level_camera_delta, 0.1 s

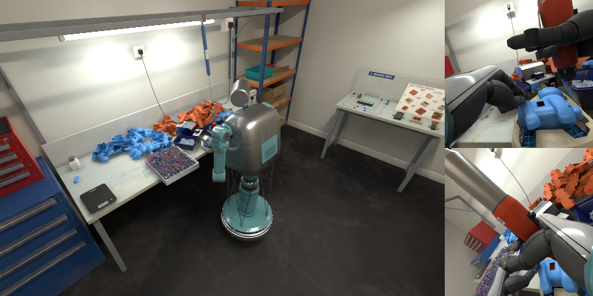R -120 932 1527, -69 0 -72, -72 0 69, 14, tips 25 4 123, 19 35 106, 6 31 74. L -150 1024 1516, -20 70 68, 81 51 -28, 0, tips 14 -44 123, 22 -50 126, 4 -49 125. Base. Camera 1110, 0 59 81, 100 1 0

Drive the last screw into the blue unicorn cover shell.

R493499505500500500502t500500500i500500500m500503491 L500504500499500499500t502497499i499506497m500503499 B500500500
